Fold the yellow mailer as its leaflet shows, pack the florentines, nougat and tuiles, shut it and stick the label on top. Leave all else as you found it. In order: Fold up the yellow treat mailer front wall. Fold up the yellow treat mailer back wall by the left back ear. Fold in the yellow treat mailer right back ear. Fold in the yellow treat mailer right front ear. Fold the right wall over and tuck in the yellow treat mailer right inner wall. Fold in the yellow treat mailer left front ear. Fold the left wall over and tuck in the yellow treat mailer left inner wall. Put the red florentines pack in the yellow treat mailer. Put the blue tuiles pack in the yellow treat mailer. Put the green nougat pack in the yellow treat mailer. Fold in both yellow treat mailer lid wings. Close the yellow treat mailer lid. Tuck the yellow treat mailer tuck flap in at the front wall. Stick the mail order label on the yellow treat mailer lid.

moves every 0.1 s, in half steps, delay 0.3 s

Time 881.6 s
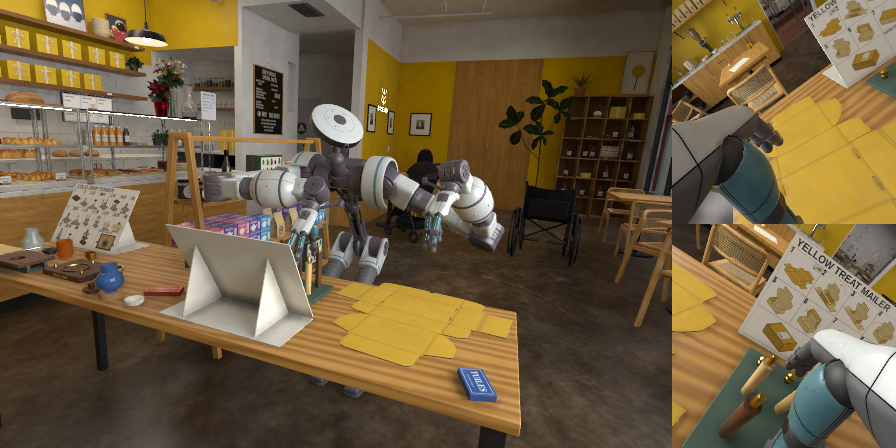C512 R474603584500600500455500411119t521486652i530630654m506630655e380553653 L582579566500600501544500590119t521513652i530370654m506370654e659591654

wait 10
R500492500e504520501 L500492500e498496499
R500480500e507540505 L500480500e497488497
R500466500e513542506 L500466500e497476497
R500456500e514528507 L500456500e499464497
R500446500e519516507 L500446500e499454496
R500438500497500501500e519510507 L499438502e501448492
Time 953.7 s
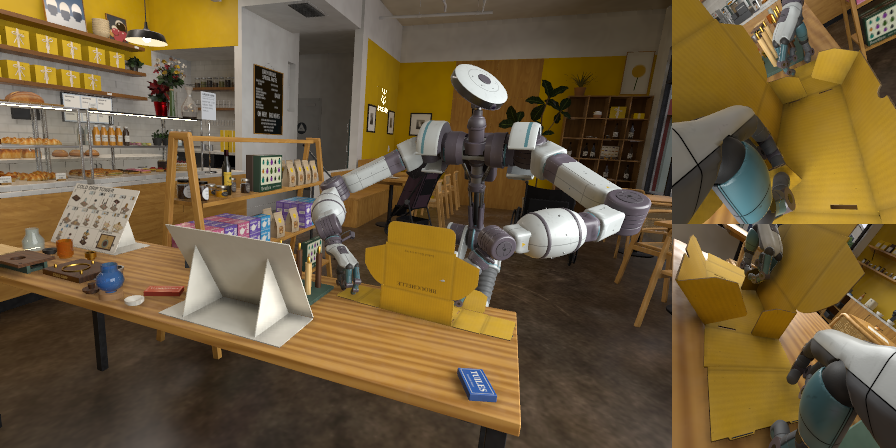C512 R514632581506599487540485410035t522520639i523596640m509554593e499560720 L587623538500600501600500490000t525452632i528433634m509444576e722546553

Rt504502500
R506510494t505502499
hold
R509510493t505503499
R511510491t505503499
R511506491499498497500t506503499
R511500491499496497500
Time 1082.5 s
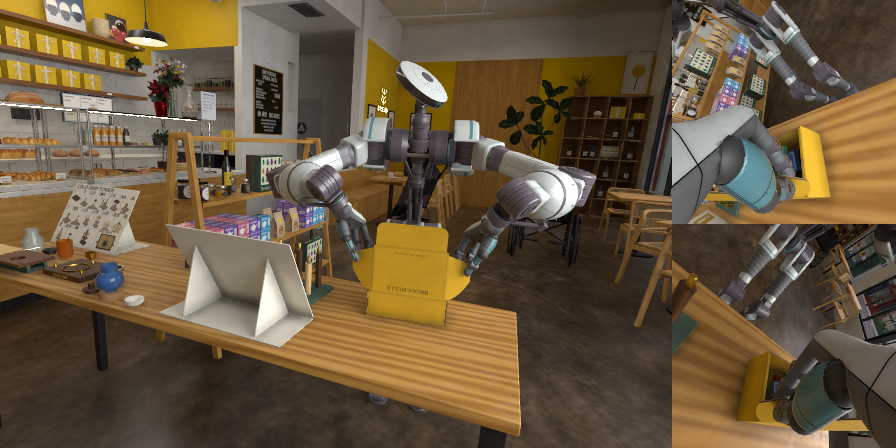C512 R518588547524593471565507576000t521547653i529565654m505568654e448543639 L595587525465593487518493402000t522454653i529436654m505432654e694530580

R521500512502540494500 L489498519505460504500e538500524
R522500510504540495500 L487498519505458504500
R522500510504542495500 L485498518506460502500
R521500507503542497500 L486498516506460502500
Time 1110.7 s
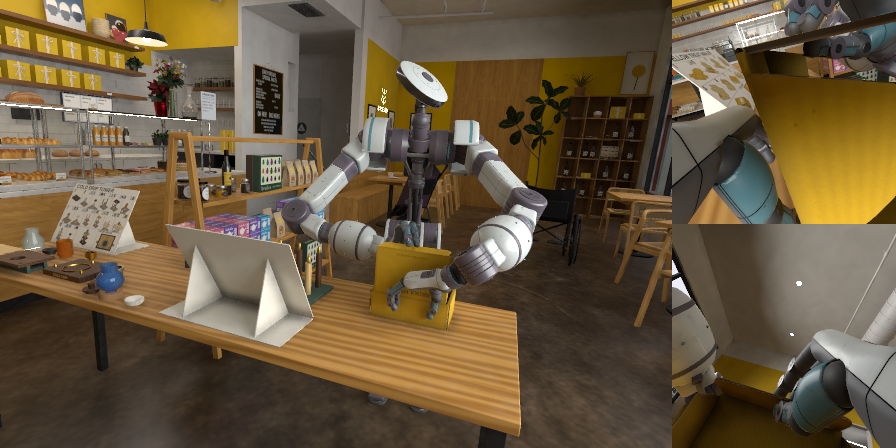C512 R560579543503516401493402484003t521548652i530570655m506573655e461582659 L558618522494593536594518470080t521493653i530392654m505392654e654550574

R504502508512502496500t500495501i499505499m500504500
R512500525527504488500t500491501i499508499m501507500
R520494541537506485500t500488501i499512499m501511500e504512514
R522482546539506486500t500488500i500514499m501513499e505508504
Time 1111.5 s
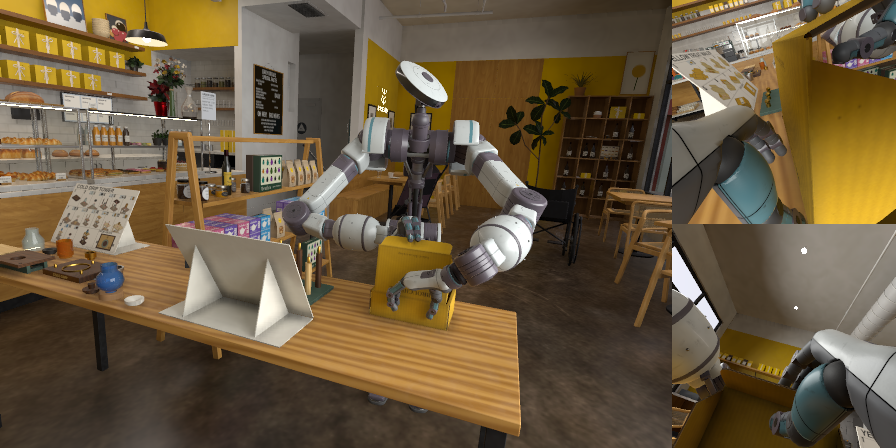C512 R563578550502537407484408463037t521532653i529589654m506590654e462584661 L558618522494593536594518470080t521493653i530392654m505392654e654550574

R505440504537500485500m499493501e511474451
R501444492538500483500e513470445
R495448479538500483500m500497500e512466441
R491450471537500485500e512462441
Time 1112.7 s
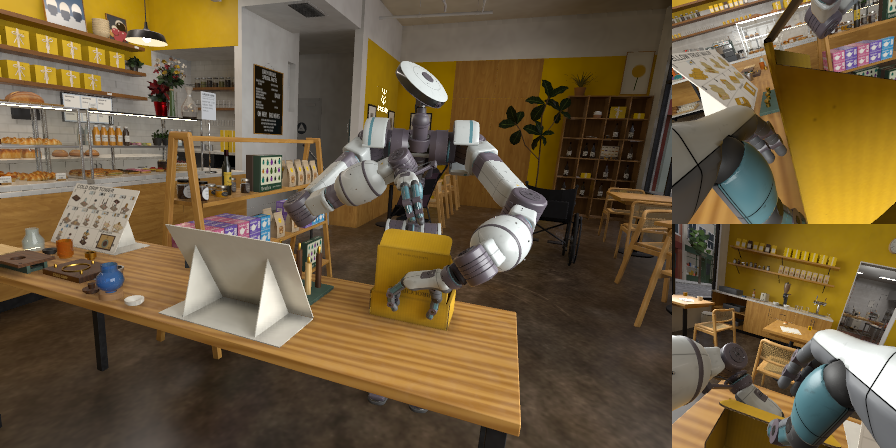C512 R561556541524589460462471412044t521526653i530590654m506590654e467568636 L558618522494593536594518470080t521493653i530392654m505392654e654550574

R495502490503500499500
hold
hold
R509514524500502500500
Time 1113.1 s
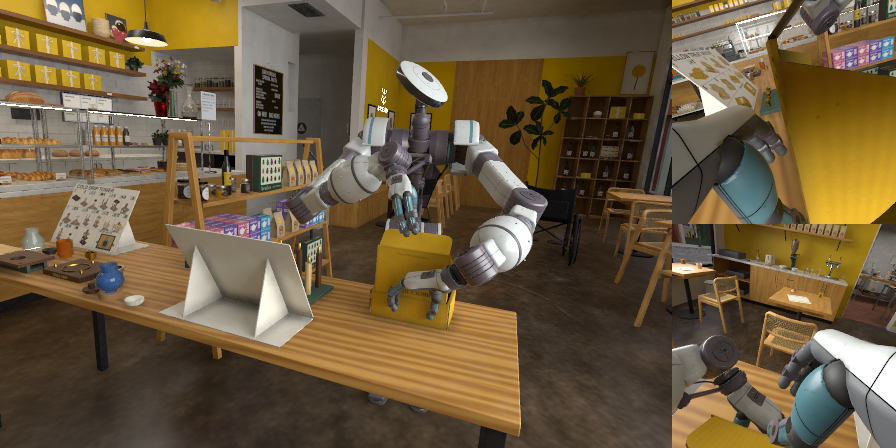C512 R555560525531592478461492408044t521526653i530590654m506590654e470564630 L558618521494593536594518470080t521493653i530392654m505392654e654550574

R518528546500504500500
R520532547
R513524530
R510520525
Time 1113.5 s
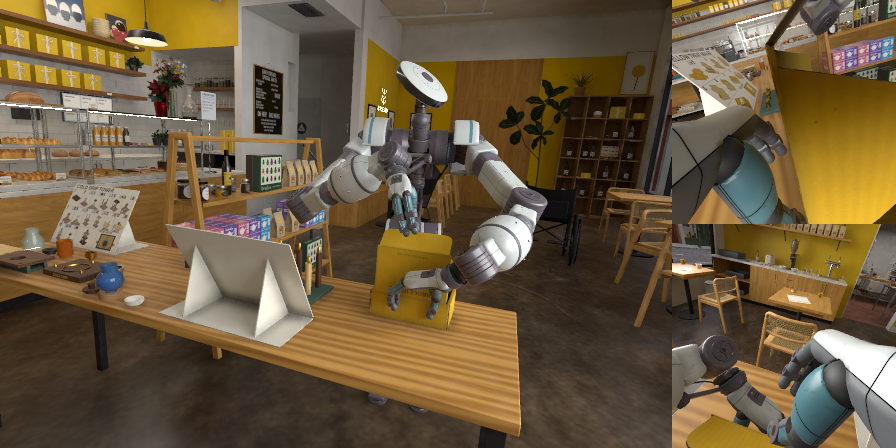C512 R555561527531592478461491408044t521526653i530590654m506590654e469564631 L558618522494593536594518470080t521493653i530392654m505392654e654550574

R513522530
R520532545499500502500e494520523
R526542560497500501500e493526532
R528552565493500502500t500499500
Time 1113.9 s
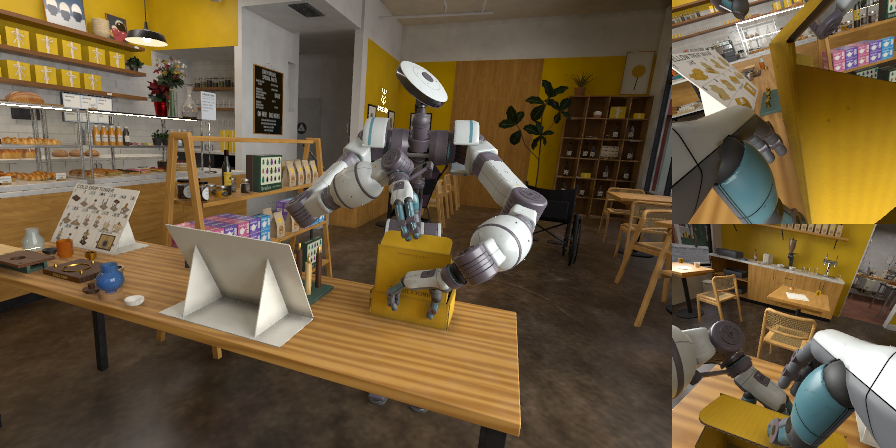C512 R558566535531592477460491409043t521526653i530590654m506590654e469569635 L558618522494593536594518470080t521493653i530392654m505392654e654550574

R526556560490500503500
R521550543487500506500t500498500
R515538531482500509500t500497500
R511534523480500510500
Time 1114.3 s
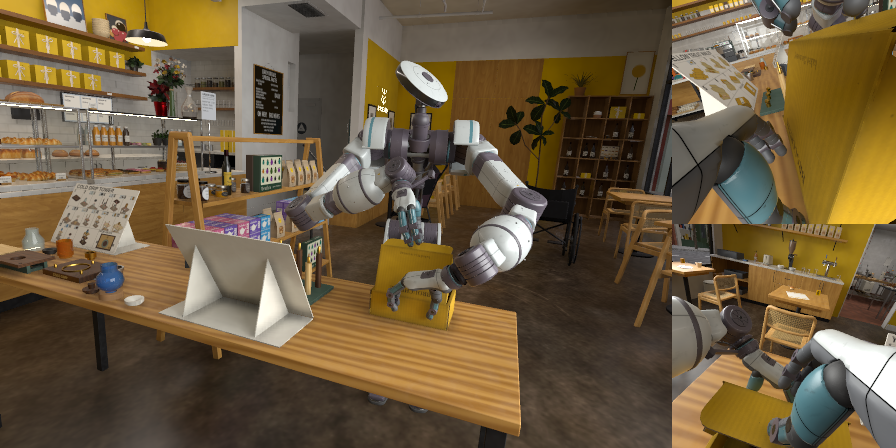C512 R563574546530592475460489409042t522527653i530590654m506590654e469574641 L558618522494593536594518470080t521493653i530392654m505392654e654550574

R510532520478500509500e493520533
R509530518478500509500
R508530513478500509500
R507530511480500510500t499499501
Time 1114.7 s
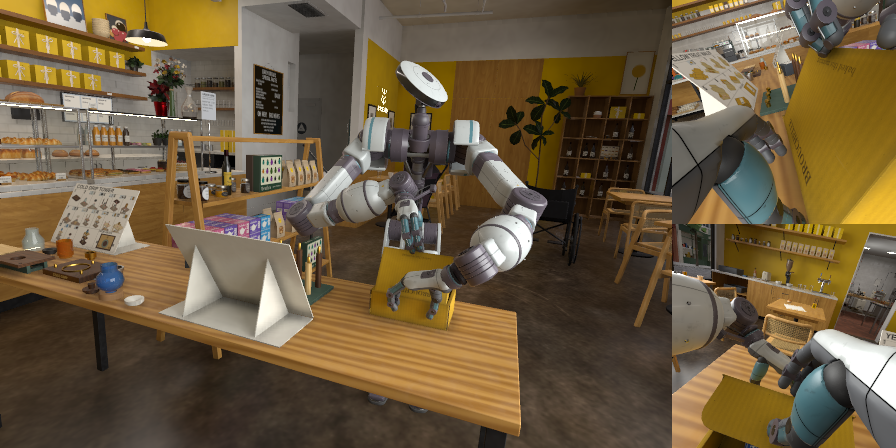C512 R566582553525590465461476411044t522526653i530590654m506590654e468581649 L558618522494593536594518470080t521493653i530392654m505392654e654550574

R506532508480500510500
R502536505480500510500i500501500
R500544500483500507500t500502500i500500501e496514530
R496542492
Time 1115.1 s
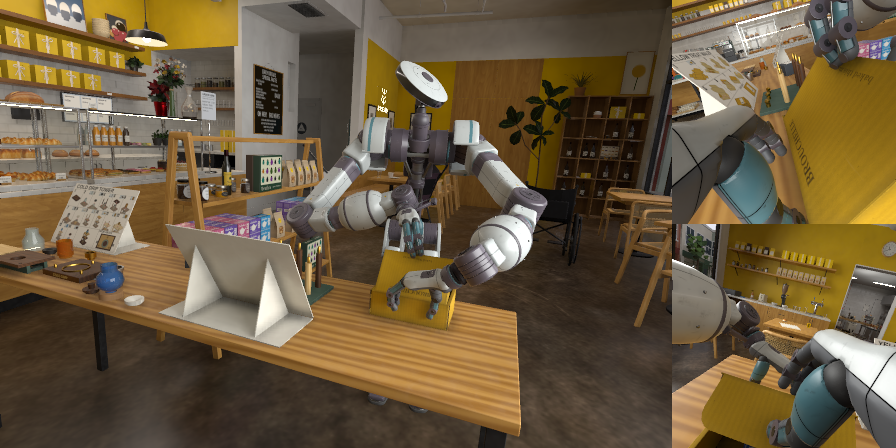C512 R568587556520585452463461416045t521525653i530590654m506590654e468585655 L558618522494593536594518470080t521493653i530392654m505392654e654550574

R494538487498500499500i500499500
R497534490497500501500t500502499 Lt501500500
R499532496492500504500t500503499
R502530505485500507500
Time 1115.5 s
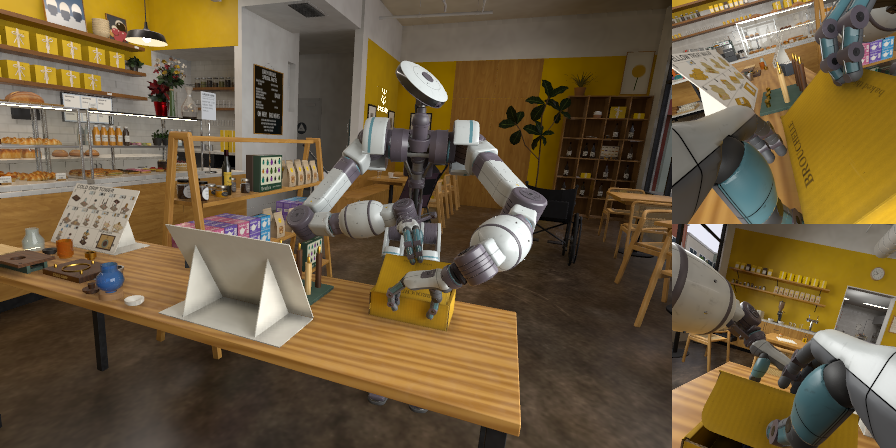C512 R568594556516580443465450421045t521525654i530591655m506590654e467588660 L558618522494593536594518470080t520493653i530392654m505392654e654550574

R505526510482500509500e503514522 Lt502499500
R506522513482500509500e504514520
R506518513485500506500t499503500m500498500e502512518 Lt503499500
R504514508498500499500
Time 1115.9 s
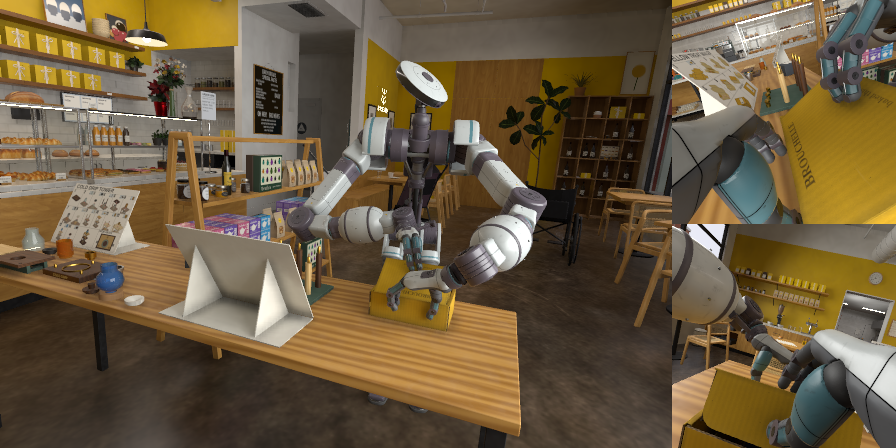C512 R568600556514578439466446423045t522525653i530590654m506591654e468590664 L558618522494593536594518470081t520493653i530392654m505392654e654550574

R502510501512500496500m500493499
R500506494520500492500i500497500m500491498
R499508491525500490500m500490498
R498510493530500487500i499497500m500488498e498488476
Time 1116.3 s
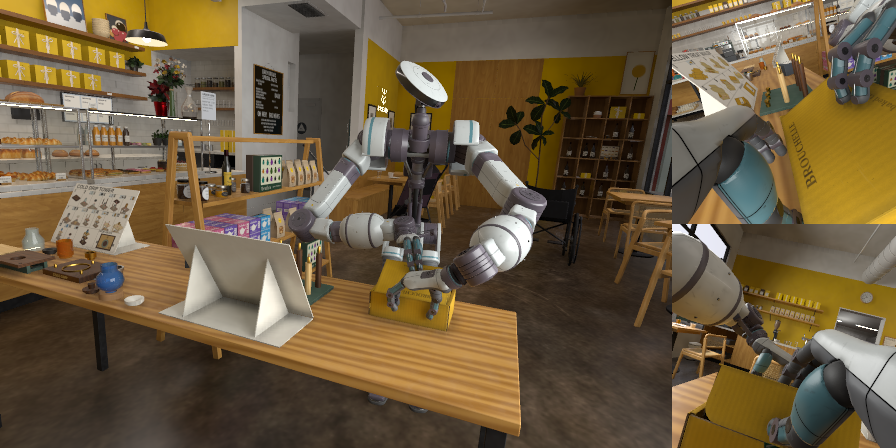C512 R569602558512573433468439428047t522527653i530592655m506596656e468592667 L558618522494593536594518470080t521493653i530392654m505392654e654550574

R500512494537500485500t500501500m500488498e497484472
R499516496542500483500m500486498e500484470 Lt503499501
R501520496545500482500t500499500i500498500m500484498e501486473
R501526496545500482500m499483498e502488475
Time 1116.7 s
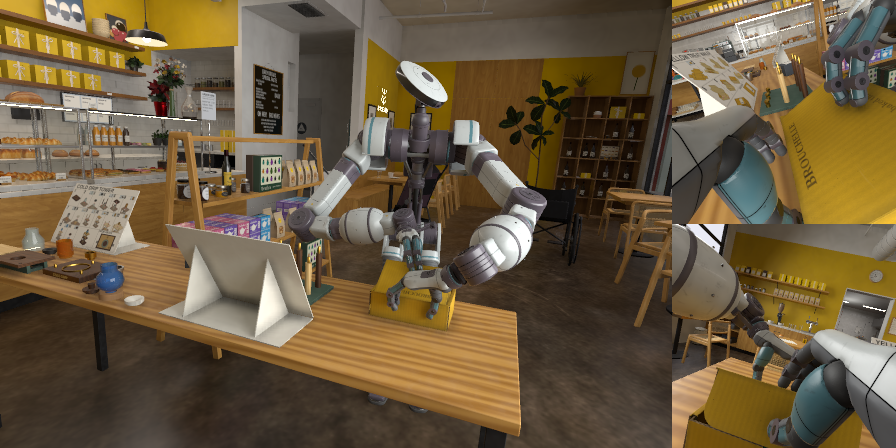C512 R568601558516581443465451420046t521527653i530590655m506596655e468590664 L558618522494593536594518470080t521493653i530392654m505392654e654550574

R502532494547498480500i501500500m498481498e504490476
R503540497548498478500i500501500m498479498e505492479
R503546499548500478500m498478499
R506550502538500483500i500501500m498477499
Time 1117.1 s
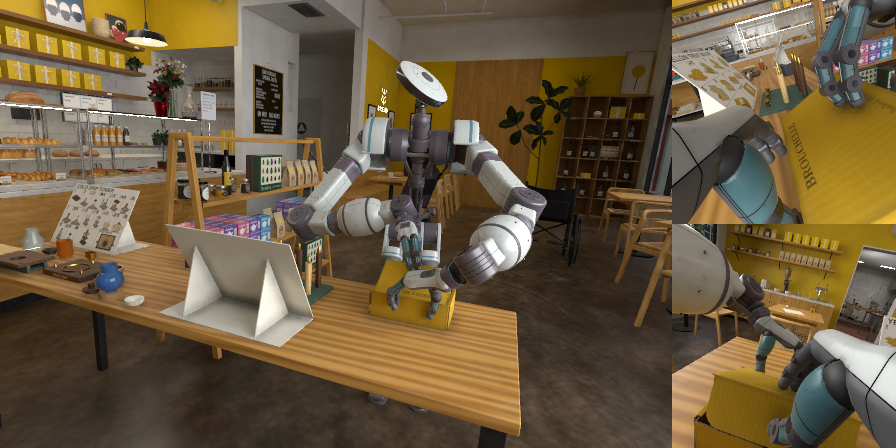C512 R568599557524589462461473412046t521527653i529588655m508598654e468586657 L558617522494593536594518470080t521493654i530392654m505392654e654550574

Rm498478500
Rm498479500 Lt498500499
Rm497480501
hold
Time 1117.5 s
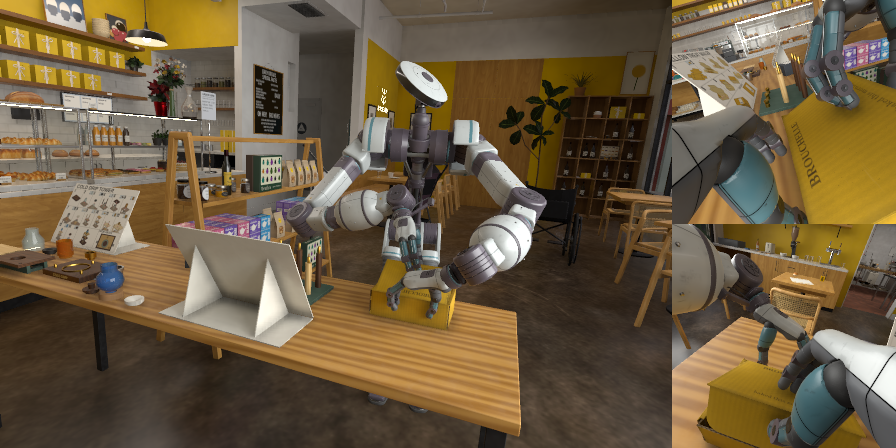C512 R567598556532593480460494409044t521526653i530589655m508593652e468583652 L558618522494593536594518470080t523492654i530392654m505392654e654550574

R511546512519500494500m497481501 Lt499501500
R508532507
R508520503516500497500m497480500
R506512500504500499500
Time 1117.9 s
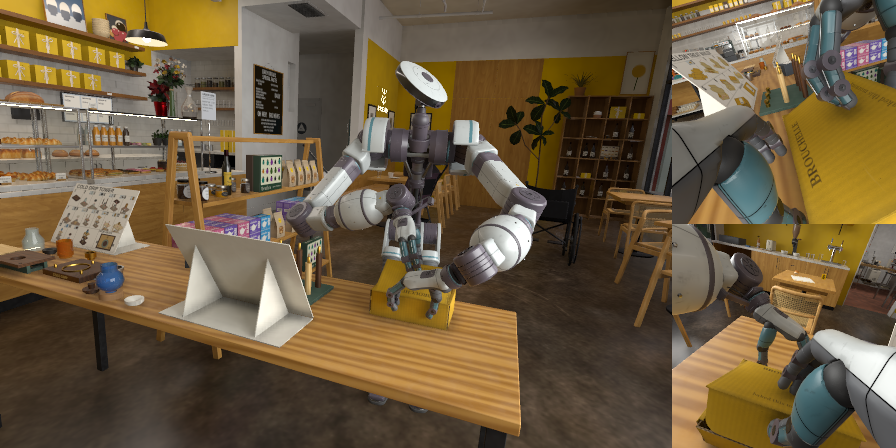C512 R567597556532593481460495409043t521526653i530590655m508591653e468583651 L558618522494593536594518470080t522492653i530392654m505392654e654550574

R503506497490500503500m498490500
R501504498481500506500t501507499m499491498e495504515
R501506498473502510500t501509499m499498499
R501508498471502511500t501510500m501502500
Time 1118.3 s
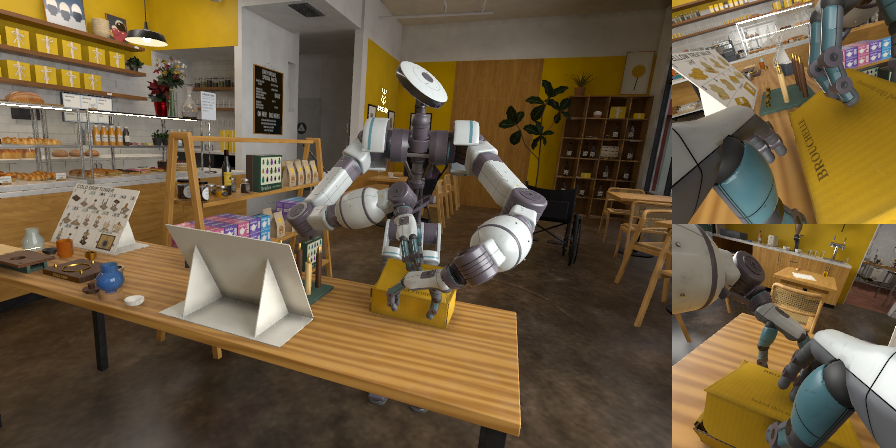C512 R568596556530594483461496408044t520520654i530590655m505581655e469582649 L558618522494593536594518470080t521493653i530392654m505392654e654550574

R502512501468502512500t501509500m501505500
R501512503468500512500m502509500e496514528
R501516503468500514500t500507499m501510499e496514528
R497520501465500515500m501509500e498516531 Lt503499500
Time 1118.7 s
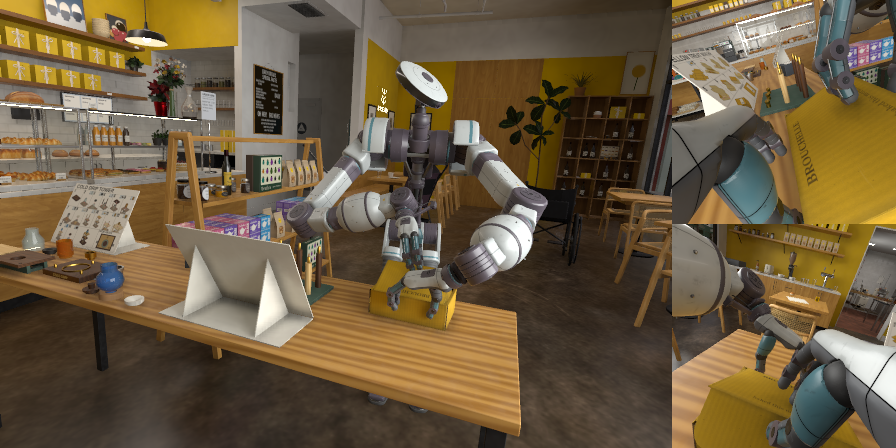C512 R568596555524591467462477410038t522524653i530590655m503577655e468584653 L558617522494593536594518470080t521493653i530392654m505392654e655550574

R500522500470500513500e500518530 Lt505499500
R501518498480500508500
R499512496 Lt507498501
Rm500501500 Li501499500
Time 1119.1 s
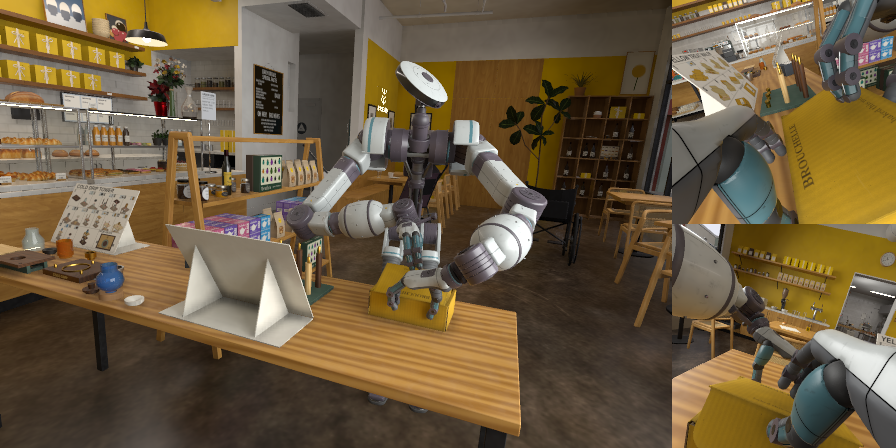C512 R567598556515584448465455418042t521526654i530590655m505587654e467587658 L558617521494593536594518470081t517494653i530392654m505392654e654549574

Lt508498501
Lt509497501i501499501
hold
R496504492500502500500 Lt510497501
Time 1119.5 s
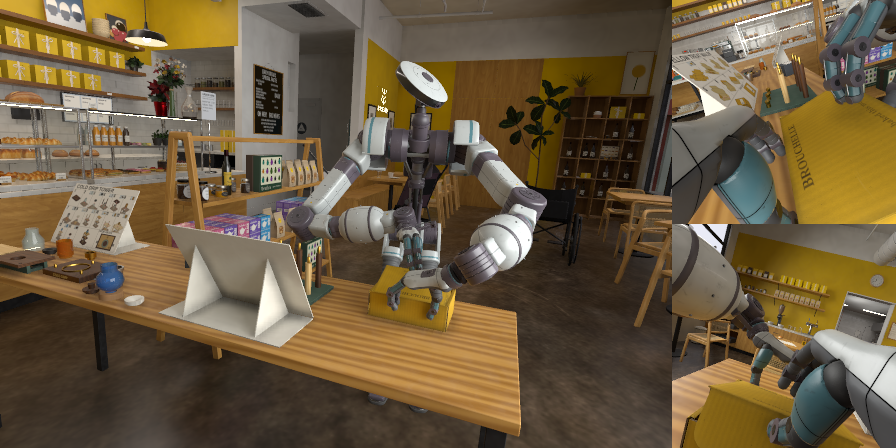C512 R568600556513580441467448422043t521526653i530590655m505589655e467589661 L558617521494593536594518470081t518494653i529392654m505392654e654549574

R495502490508502494500
R494498487518502489500 Lt507498501i500498500
R494494487524502487500t501505499e497484478 Lt504495500i500501499m501501500
R495492490524502487500t501504499i500501500m500501500 Lt503492500i500503500m501502500
R496490492521500488500t501500499i500505500m500505500 Lt503489500i500505500m500503500
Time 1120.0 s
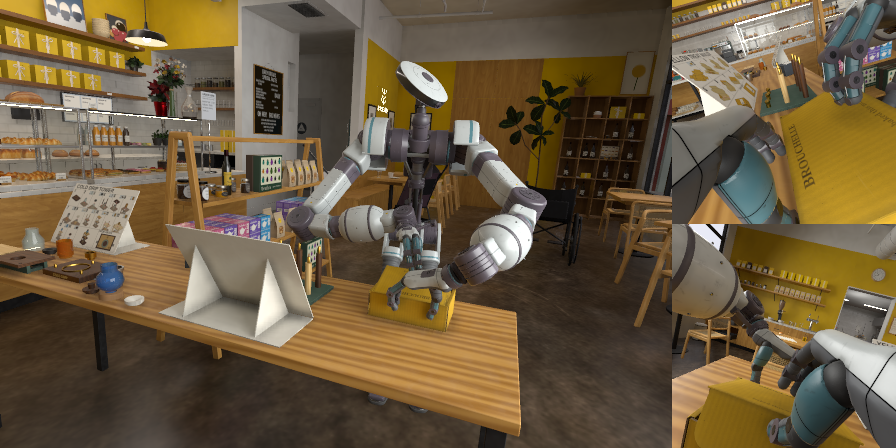C512 R567600556515582445465452419043t521526653i530590655m505590655e467589661 L558617521494593536594518469081t519493653i530391655m505392654e654549574

R499488496518500491500t500502499i500501500m500501500 Lt503492500i500505500m500502500
R499484497515500493500t500498500i500504500m500503500 Lt503497500i500503500m499500500
R501482498517500493500i500501500m500501500 Lt503501500i500501500m500499500
R498480495524500491500t500494500i500505500m500505500 Lt503503500i500499500m500498500
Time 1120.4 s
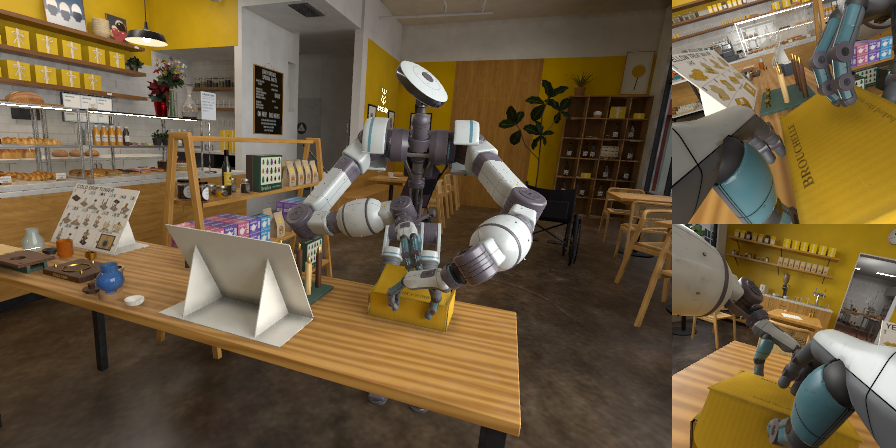C512 R567598555522588458461469413047t522526653i530592655m505593655e467586657 L558617521494593536594518470073t519487653i529394655m506394654e654549574

R497476490527500488500t500497500i500501500m500501500e504478465 Lt502504500i500498500
R496474488530500487500t500494500i500503500m500503500e502474463 Li500499500m500501500
R496476488532500486500i500501500m500501500e505476461 Lt501506500i500497500m500499500
R494474487532500486500t500492501i500504500m500504500 Lt501506500
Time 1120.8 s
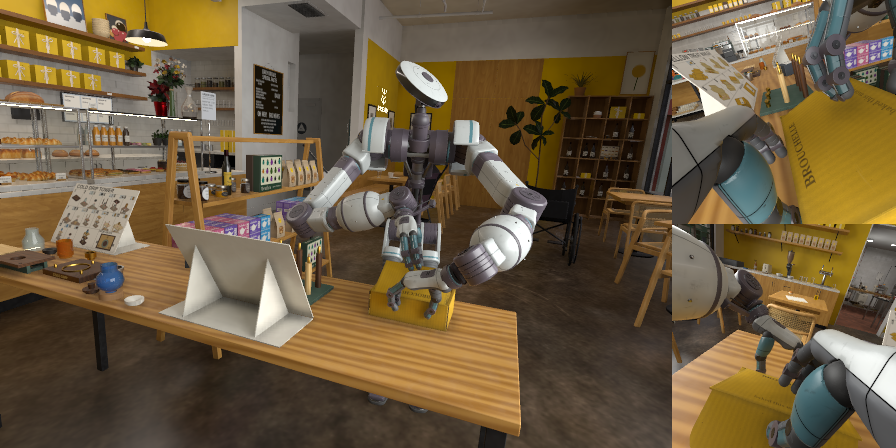C512 R567595555527592471460484410053t522522653i530596655m505596655e468584653 L558618522494593536594518470073t520487653i529395655m506393654e654550574

R494476487529500489500t500490501i500507500m500507500 Lt502506500m500498500
R496484492517500493500t500492500i500507500m500507500
Rt500497500
hold
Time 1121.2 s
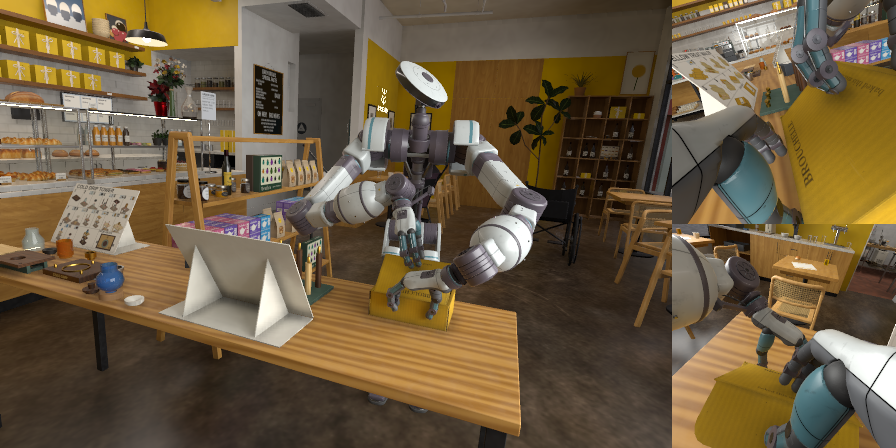C512 R566590554537593491459508409062t522516653i530598655m505599655e469579646 L558618522494593536594518470080t521492653i529392655m506392654e654550574

R500500500500500500500t500501500 Lt501501501
Lt501500501
hold
R501502504495498502500t500502500i500499500m501499500 Lt501499500
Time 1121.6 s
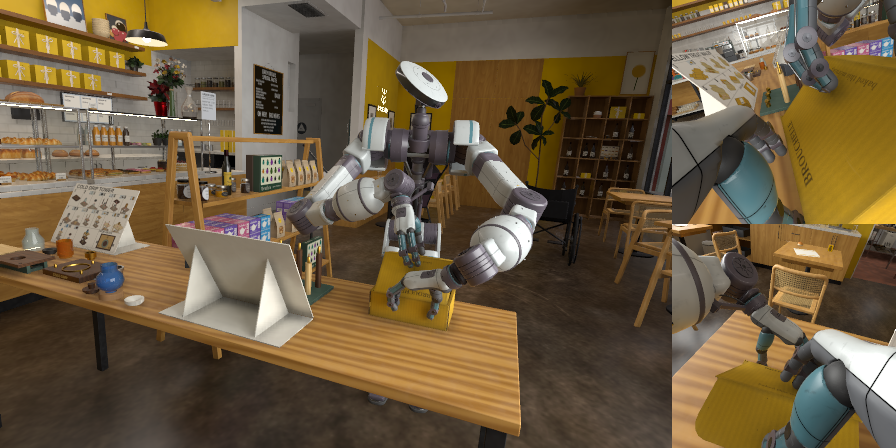C512 R566588553539592496459513410073t522510653i530604655m505604655e469578643 L558618522494593536594518470083t521495653i529392655m506392654e654550574

R502506511487494506500t500506500i500497500m501498500 Lt501499500
R502510513480494510500t500511500i500494500m500496500 Lt501498500
R499512508473498510500t500518499i500489499m500494499
R501514504469500510500t500516498i500489499m500493499
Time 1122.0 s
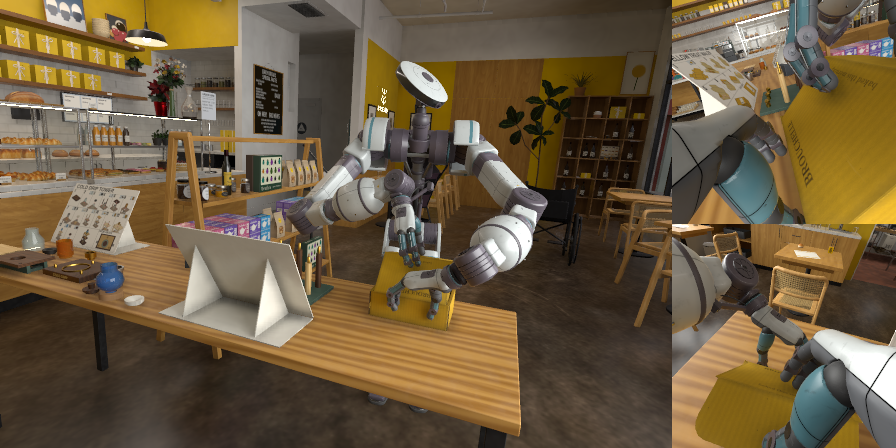C512 R566589554538592495460511409072t522511653i530604655m506604655e469578644 L558618522494593536594518470082t522494654i529392655m506392654e654550574

R502516501468500512500t499496500i500501500m500499500e490514530
R501516498468500514500t499494501i500503501m500499501e490512528 Lt500498499
R497516497468500512500t500493501e494514530
R499518497468500512500t500502500i500498500m500496500e496520535
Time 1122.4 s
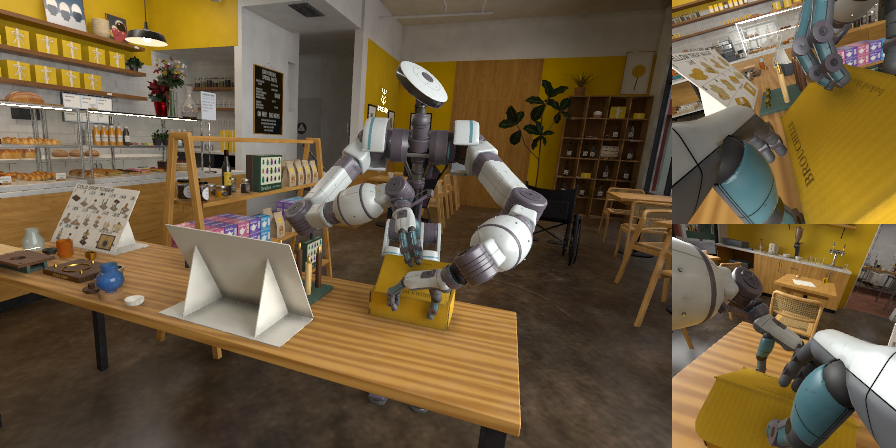C512 R566591555531593478462491408048t522526652i530592654m506597654e467580649 L558618522494593536594518470082t522494654i529392655m506392654e654550574

R499518496466500512500t500505499m500499499e499520534
R499520496466500513500t500510499i500496499m500499499e499520534
R497520497468502512500t500508499e500522532
R497520497471502511500 Lt503499501
